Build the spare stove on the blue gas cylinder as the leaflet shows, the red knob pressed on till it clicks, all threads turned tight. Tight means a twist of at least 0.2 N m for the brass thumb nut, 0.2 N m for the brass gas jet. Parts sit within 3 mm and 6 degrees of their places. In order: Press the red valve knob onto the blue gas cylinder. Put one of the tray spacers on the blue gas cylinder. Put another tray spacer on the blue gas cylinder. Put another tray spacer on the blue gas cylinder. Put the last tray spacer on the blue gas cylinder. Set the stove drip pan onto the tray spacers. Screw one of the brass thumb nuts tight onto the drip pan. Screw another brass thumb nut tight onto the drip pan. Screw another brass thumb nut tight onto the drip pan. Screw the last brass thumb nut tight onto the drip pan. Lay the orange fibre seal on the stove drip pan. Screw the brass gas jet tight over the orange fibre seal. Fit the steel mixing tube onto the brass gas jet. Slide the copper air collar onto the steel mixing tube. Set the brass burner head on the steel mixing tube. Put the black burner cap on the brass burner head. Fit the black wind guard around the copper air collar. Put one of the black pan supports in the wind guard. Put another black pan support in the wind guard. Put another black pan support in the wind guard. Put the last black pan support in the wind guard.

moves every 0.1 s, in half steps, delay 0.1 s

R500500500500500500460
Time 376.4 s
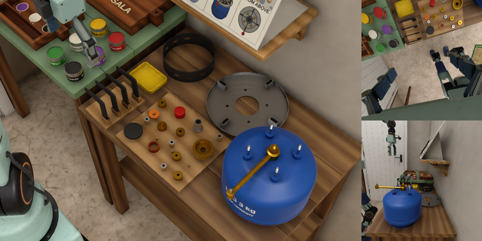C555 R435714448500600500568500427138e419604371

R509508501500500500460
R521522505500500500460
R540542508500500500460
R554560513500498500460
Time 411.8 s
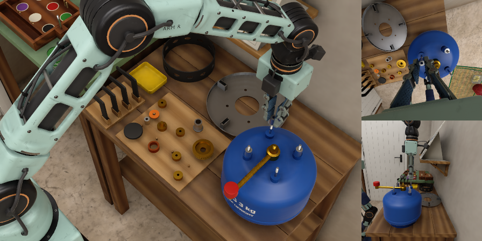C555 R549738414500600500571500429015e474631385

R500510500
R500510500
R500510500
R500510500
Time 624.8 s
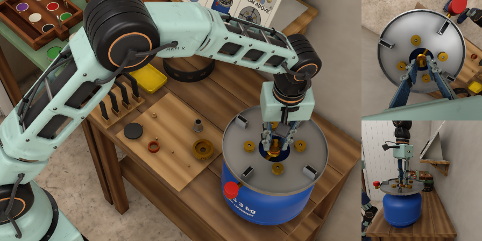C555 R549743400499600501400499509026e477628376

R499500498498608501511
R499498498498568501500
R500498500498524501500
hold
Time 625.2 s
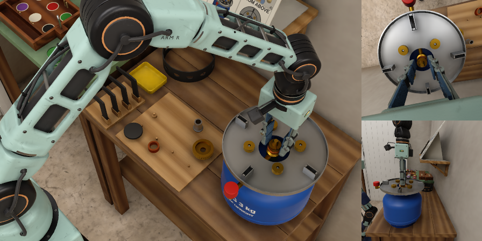C555 R549742400499600500425499567037e474629382

R500502500500492500500
R500502500500450500500e505496481
R499500498500406500500
R500498500500386500500
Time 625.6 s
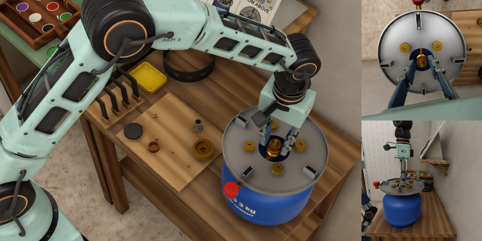C555 R549743400499600500411499545037e475629381

R498500501500384500500
R500500500502382499500
R500500500502382499500
R500500500500382500500e514502465
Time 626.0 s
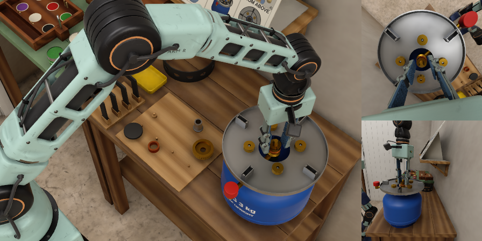C555 R549742400500600500408500461037e477628375

R501500502500380500500
R502500499500382500500
R500500500500384500500
R498502501500382500500
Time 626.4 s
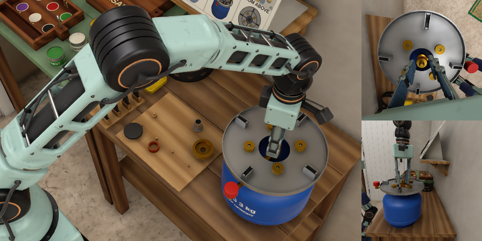C555 R549742400500600500474500404037e480628367

R500502500500384500500
R500500500500384500500e517510466
R500498500500382500500
R501500497500382500500
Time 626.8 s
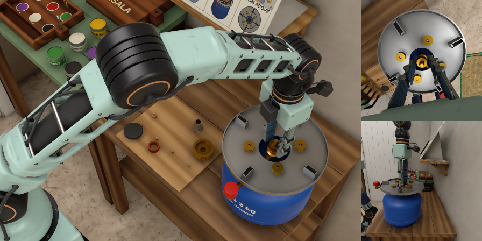C555 R549743400500600500559501419037e483629361

R500502500500384500500
R501500502500384500500
R500500500498384501500
R500500500498384501500e518518468
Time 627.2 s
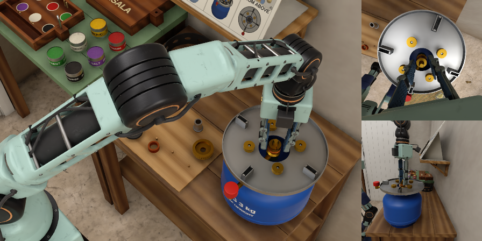C555 R549742400500600501600501494037e486632354

R500500500500380500500
R499500498501384502500
R498502501500384500500
R501502502500382500500
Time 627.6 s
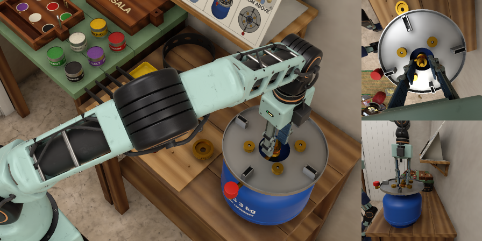C555 R549742400499600500568501573037e489635348

R500500500500390500463e515524471
R500500500500434500500
R500500500500476500500
R500500500500496500500
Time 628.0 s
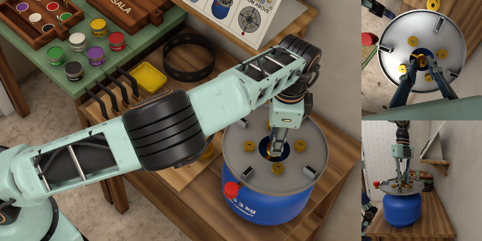C555 R549742400499600500510500599027e492640342

hold
hold
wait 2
R500500500500544500500
R500500500500588500500
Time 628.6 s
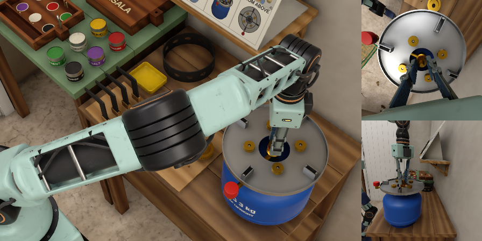C555 R549742400499600500514500599026e492640342

R500500500500602500500
R500500500500602500500
R500500500500604500500
R500500500500602500500e489484521
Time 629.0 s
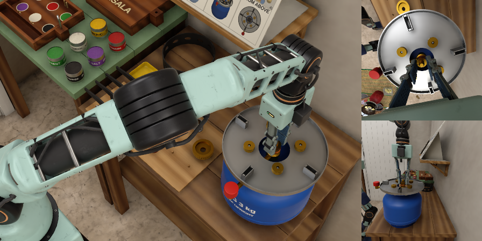C555 R549743400499600501579500562026e489636348

R500500500500606500500
R500500500500604500500
R500500500500604500500
R500500500498604501500
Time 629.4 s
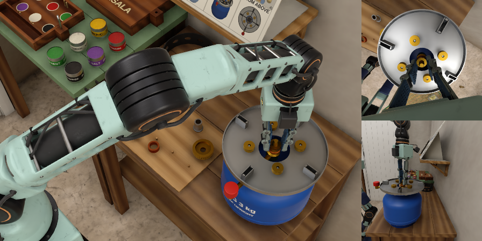C555 R549743400499600501599501488026e486632353

R500500500498604501500
R500500500500604500500e490494523
R500500500500604500500
R500500500500602500500
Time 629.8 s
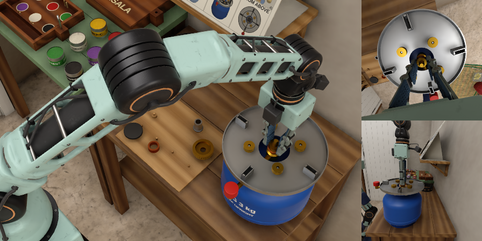C555 R549743400499600501560501420026e484630359

R502500499500602500500
R502500499500598500500
R502500499498574501500
R502500499498550501500
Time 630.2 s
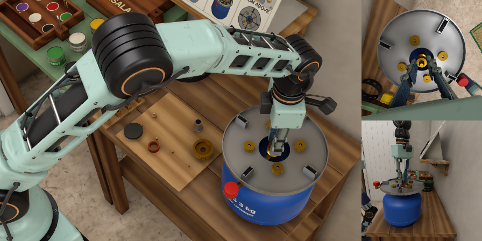C555 R549743400499600501491501400026e481629365

R502500499499540498500
R502500499499536498500
R502500499500536500500
R502500499500536500500
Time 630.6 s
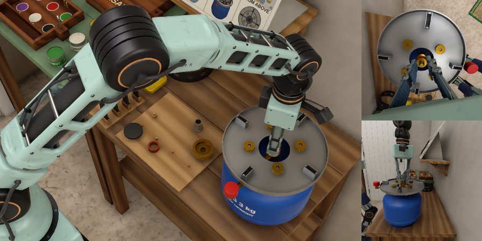C555 R549743400499600500462500408026e480628368

R502500499500536500500
R502500499499538498500
R502500499499538498500e498498505
R502500499500536500500
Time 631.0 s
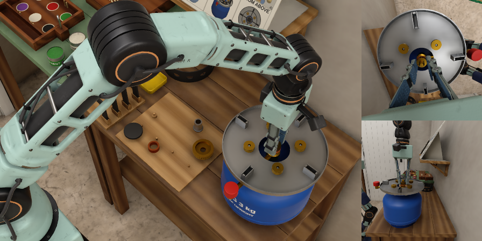C555 R549743400499600500437500422026e479628370

R502500499500526500500
R500500500500494500500
hold
hold
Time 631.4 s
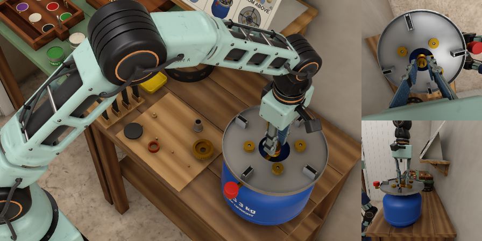C555 R549743400499600501431500427026e479628370

hold
hold
R498500501500516500500
R498498501498532501500
R498498501498542501500
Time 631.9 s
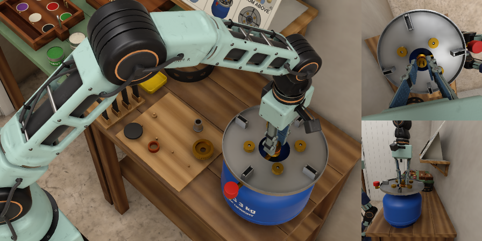C555 R549743400499600500426500432027e479628370

R500500500499542498500
R499500498501542497500
R499500498500540500500
R500500500499540503500
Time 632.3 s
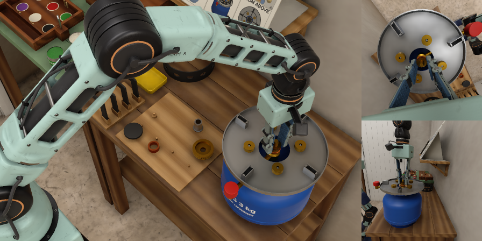C555 R549743400500600500409500458027e477628373

R499500498500538500511
R498500501500522500500
hold
R502500499
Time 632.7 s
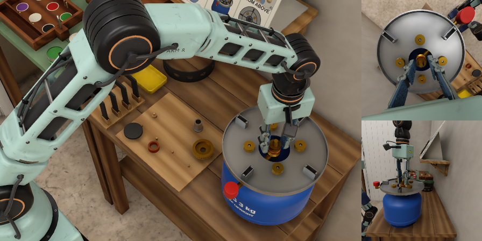C555 R548743400499600500402499478038e477628375

R501496497
R500478500
R499456503
R486444509500498500500
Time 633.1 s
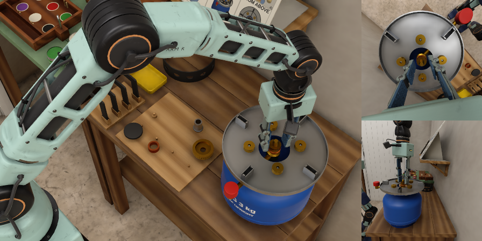C555 R549740400499600500402499478038e476627375

R472444521500494500500
R450462543500488500500
R429482559500482500496
R419498569500478500500
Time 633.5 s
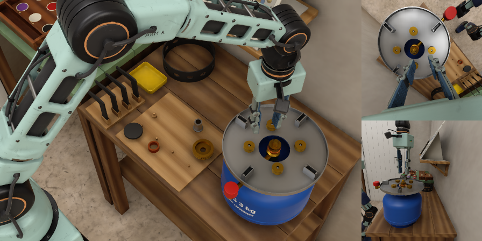C555 R541730407500600500404500472038e469621375

R418508572500478500500
R423526572498478501500e479494519
R429540572498478501500
R441556565501480502500
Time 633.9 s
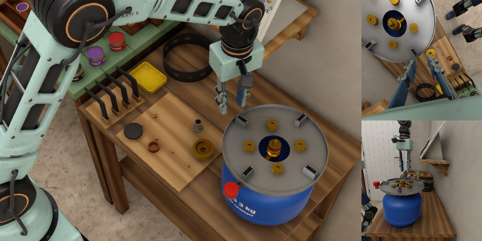C555 R523733423500600499410500456034e461617378

R448570561501480502500
R459582554501478502500
R468592551503476501500
R477596545502478499500
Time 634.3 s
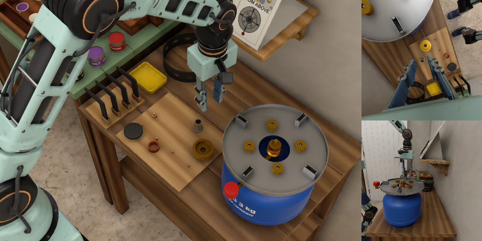C555 R512752437499600499420499440034e464625389

R482598541502478499500
R482600541502478499500
R486594537502480499500
R486584531500482500500
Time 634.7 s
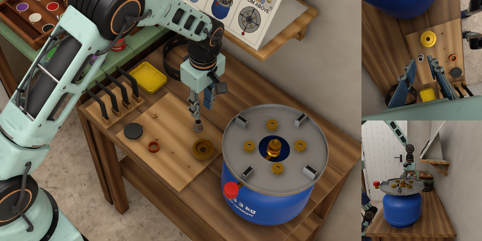C555 R508771444499600499429499429034e469635398

R490572525502486499500
R495552515
R498532505
R500514500
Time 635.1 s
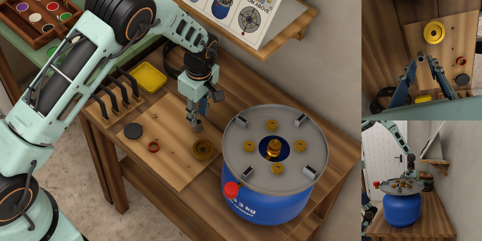C555 R507785449499600500436499424034e472646405

R499506498500500500500
hold
hold
R503514501e508510499
R503530501e512522504
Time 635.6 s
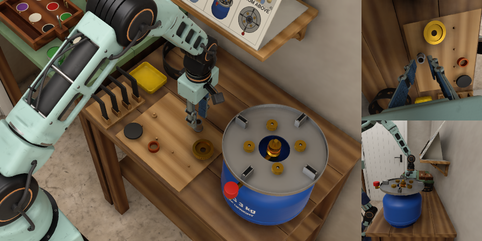C555 R507787449499600500436499424034e473648406

R503532501e509524507
R503524501e505516507
Re501508504
R500504500
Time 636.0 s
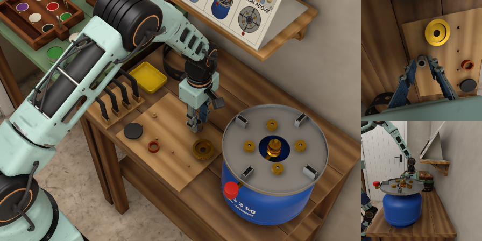C555 R507792449499600500435499424034e475652407

hold
R500500500499500498466
hold
R500500500500500500500
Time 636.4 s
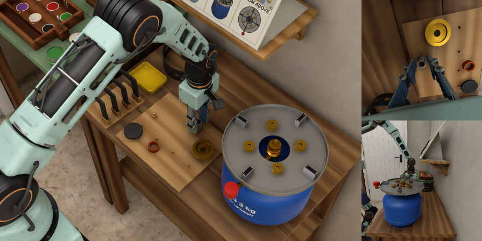C555 R507793449500600500435499424034e474652408

hold
hold
hold
hold
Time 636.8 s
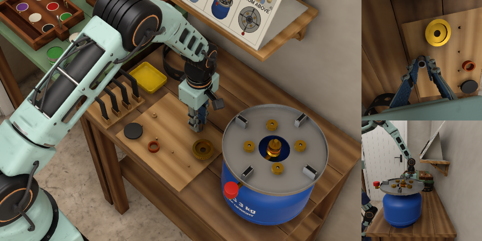C555 R507793449500600500435499424021e474652408

hold
hold
hold
R500478500
R499452498
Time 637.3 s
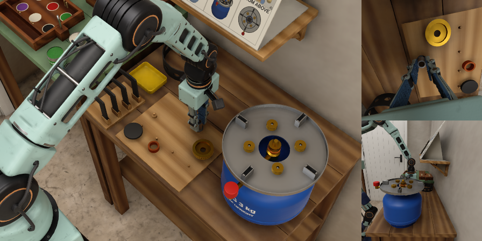C555 R507793449500600499435499424021e474652408

R503428490500496500500
R507418478500490500500
R512412463498482501500
R514408452499476503500e497436435
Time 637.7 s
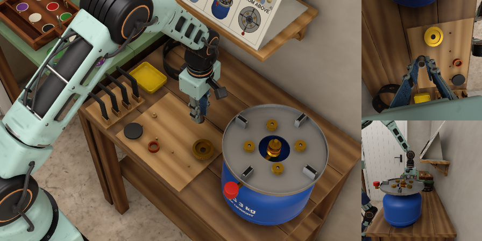C555 R508777446500600500440500420021e471641402

R516406447499474503500e494436427
R517406444500474500500e486440430
R515406445498474501500
R516408447498476501500
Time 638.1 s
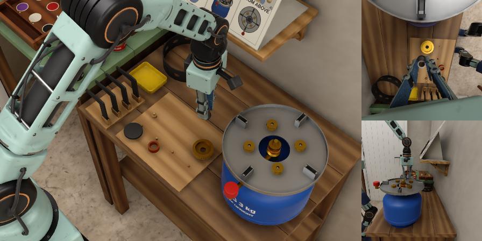C555 R512756434500600501456501410021e469627387

R524408444499474503500
R531414441499474503500
R544424440498474501500
R556432440498474501500
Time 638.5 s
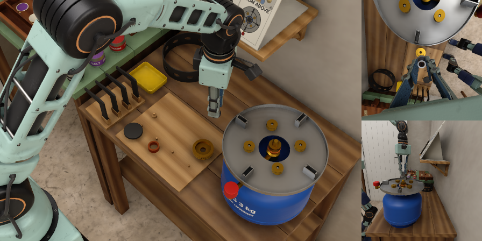C555 R517736422500600500475500403021e464617374

R568444438498476501500
R580462440500476500500
R589478442500474500500
R590494449500474500500e552532478
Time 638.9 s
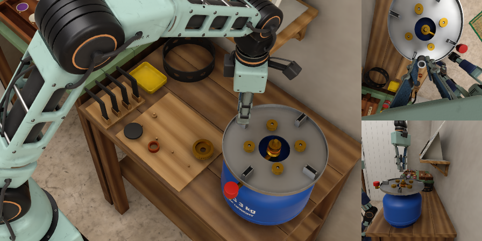C555 R536725407499600500497500400021e468618365

R577510462499480498500e551534483
R564522471499484498500
R537528484
R513526495
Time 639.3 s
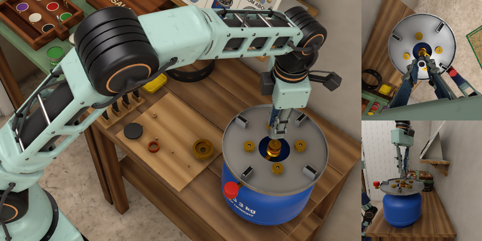C555 R549729400498600500508500400021e478625362

R500514500
hold
hold
hold
R500502500
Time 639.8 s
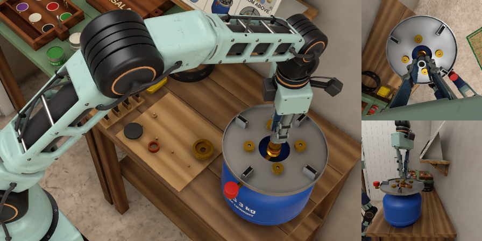C555 R549731400499600500508500400021e478625362

R500506500
R500510500
R500510500
R500510500
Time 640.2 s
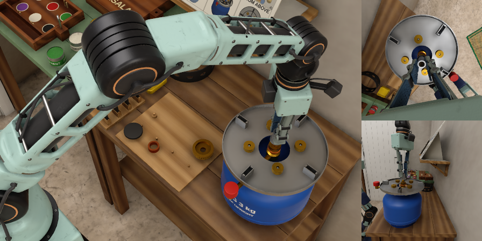C555 R549733400499600500508500400021e478625363

R500510500
R500510500
R500510500
R500510500
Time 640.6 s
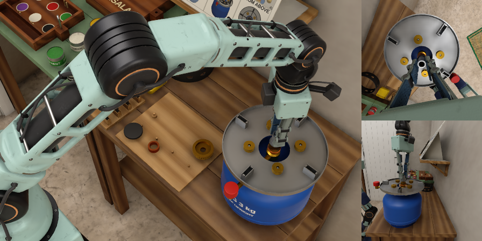C555 R549735400499600500508500400021e479626363

R500510500
R500508500
hold
hold
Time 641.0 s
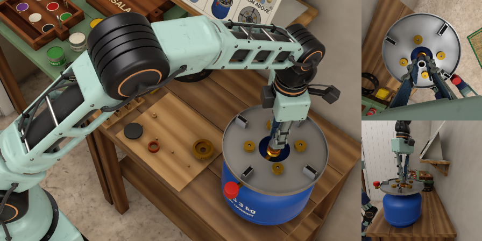C555 R549737400499600500508500400021e480627363

R500500500500500500511
hold
hold
hold
R500496500
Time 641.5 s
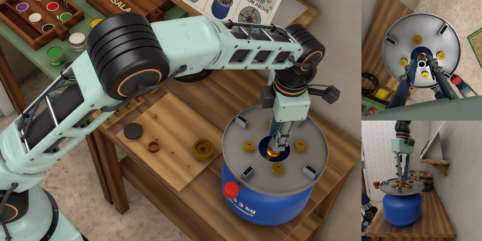C555 R549737400499600500508500400032e480627363

R500480500
R498460501
R485450501500498500500
R467452504500496500500
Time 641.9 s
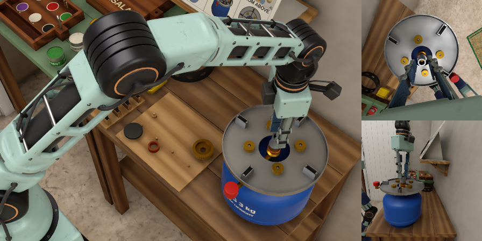C555 R549732400499600500508500400032e478625363

R440470510500492500500
R415490518500488500512
R404512524498488501500
R402528529499488503500
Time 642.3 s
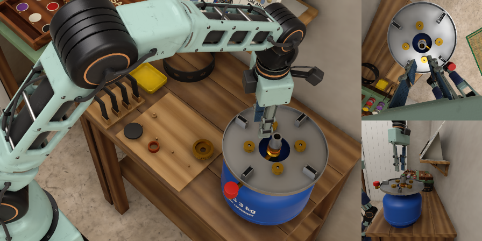C555 R537726402500600501514501401032e468617361

R409544531499486503500
R419554533500486500500
R424564536501488502500
R428568536501488502500
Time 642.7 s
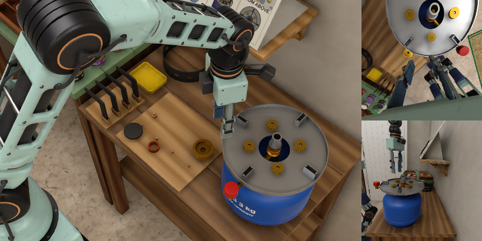C555 R517734409500600500524500403044e461613364

R435572538500488500500e514516527
R437574537500486500500
R437576537501486502500
R437574537501488502500
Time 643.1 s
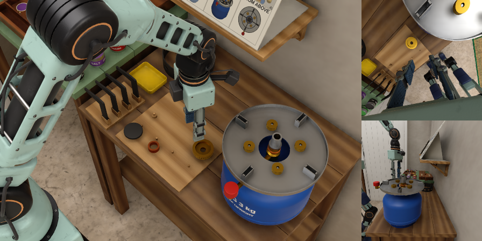C555 R502750417500600499533500406044e463616371

R436576540500488500500
R436576540502486499500
R437576537502486499500
R440572534500488500500
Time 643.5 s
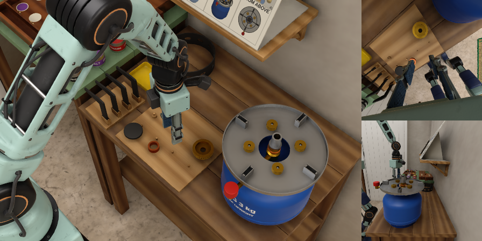C555 R488767426499600499542500409044e466623383

R449566530500490500500
R464556524502492499500
R479544512
R490530506
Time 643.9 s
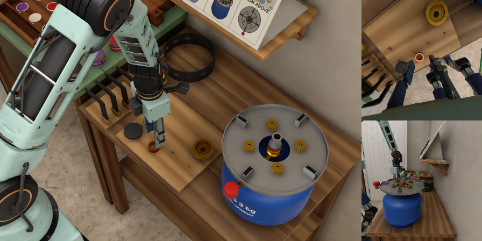C555 R477782432500600499549500413044e465631397

R498514501
hold
hold
hold
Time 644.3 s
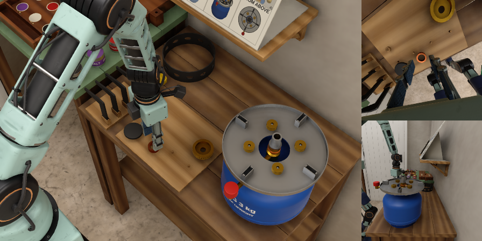C555 R476786433500600500550500413044e465634400

R500512500
R500526500
R498534501
R501536502
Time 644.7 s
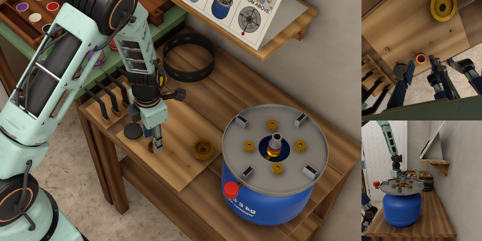C555 R476789433500600500550500413044e466636402

R501528502
R500518500
R500508500
hold
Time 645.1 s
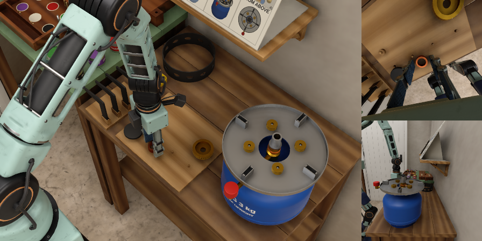C555 R476795433500600500550500413044e467641406

hold
R500500500500500500460
R500500500500500500460
R500500500500500500460
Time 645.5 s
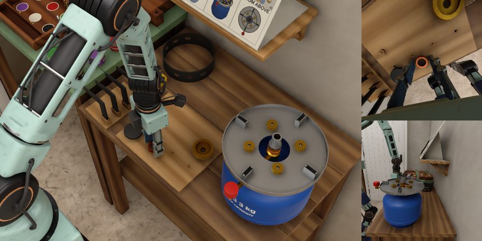C555 R476795433500600500550500413038e467641406

R500500500500500500467
hold
hold
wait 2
R500478500
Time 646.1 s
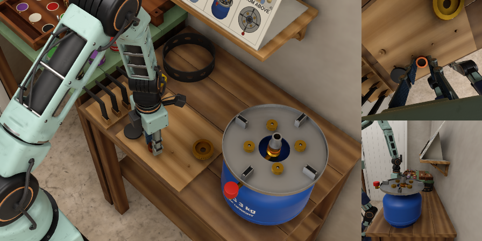C555 R476795433500600500550500413031e467641406

R501454497
R512432491
R525424486
R542418475
